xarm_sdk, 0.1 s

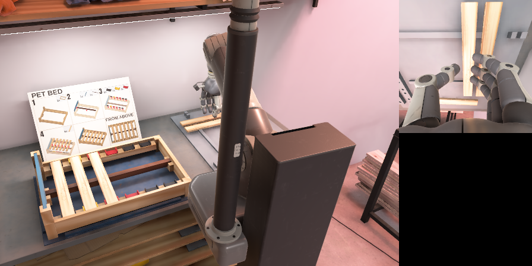R 748 -163 103, -2 0 -100, 100 4 -2, 24, tips 0 -25 176, 30 23 178, 0 23 178, -30 23 178. Base. Camera -590 444 919, 78 -32 -54, -36 -93 3
arm.set_servo_cartesian([748.4, -163.4, 102.8, -179.0, 0.0, 92.3])
arm.set_gripper_position(136)
arm.move_thumb(0.0, -25.1, 175.7)
arm.move_index(30.3, 23.2, 178.4)
arm.move_middle(0.0, 22.6, 178.0)
arm.move_ring(-30.3, 23.0, 178.3)
base.move(0.0, 0.0, 0.0)

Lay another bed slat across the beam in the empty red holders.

arm.set_servo_cartesian([758.3, -181.6, 91.5, -179.4, 0.2, 95.1])
arm.set_gripper_position(138)
arm.move_thumb(0.0, -25.0, 175.9)
arm.move_index(30.3, 23.1, 178.5)
arm.move_middle(0.0, 23.2, 178.2)
arm.move_ring(-30.3, 22.3, 178.0)
base.move(0.1, 0.0, 0.0)
